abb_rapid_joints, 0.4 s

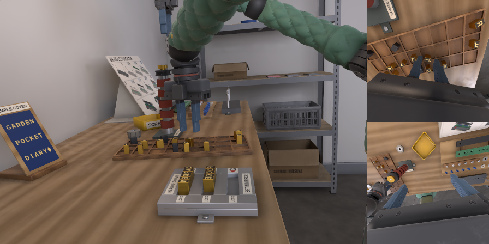R joints 129 42 -105 92 -62 100 -131, 766 -233 329, 0 0 -100, 0 -100 0, 110. L joints 118 36 -113 114 108 -76 134, 683 78 60, 0 0 -100, -89 46 0, 29. Torso joints 481. Camera 610 861 234, 11 -97 -20, -99 -10 -7
T_ROB_R: MoveAbsJ [128.7,42.1,-105.4,92.4,-61.8,100.0,-131.0], vmax, fine, tool0;
T_ROB_R: g_MoveTo 110.0;
T_ROB_L: MoveAbsJ [117.8,35.6,-112.8,113.8,108.0,-76.3,134.3], vmax, fine, tool0;
T_ROB_L: g_MoveTo 28.9;
Set_torso [481.0];

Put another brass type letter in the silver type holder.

T_ROB_L: MoveAbsJ [117.6,35.7,-112.8,114.0,107.7,-76.0,134.5], vmax, fine, tool0;
